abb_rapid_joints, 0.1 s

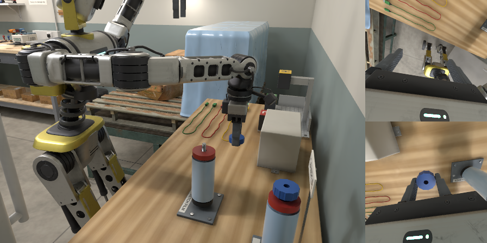R joints 93 16 -97 55 96 -86 -137, 581 -123 137, 1 0 -100, -8 -100 0, 43. L joints -18 141 55 92 142 -107 43, 340 218 464, 0 0 -100, 0 -100 0, 110. Torso joints 443. Base. Camera 577 -863 494, -19 90 -39, 98 20 0
T_ROB_R: MoveAbsJ [93.0,16.1,-96.7,54.6,95.5,-86.5,-137.4], vmax, fine, tool0;
T_ROB_R: g_MoveTo 42.8;
T_ROB_L: MoveAbsJ [-17.5,141.3,54.8,92.0,142.0,-106.7,43.5], vmax, fine, tool0;
T_ROB_L: g_MoveTo 110.0;
Set_torso [442.9];
Set_base [0.0,0.0,0.0];

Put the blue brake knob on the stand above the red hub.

T_ROB_R: MoveAbsJ [97.5,23.5,-94.9,62.9,97.0,-91.6,-142.1], vmax, fine, tool0;
T_ROB_R: g_MoveTo 27.2;
T_ROB_L: MoveAbsJ [-17.5,141.2,54.8,92.1,141.9,-106.7,43.5], vmax, fine, tool0;
Set_base [-0.2,0.0,0.0];
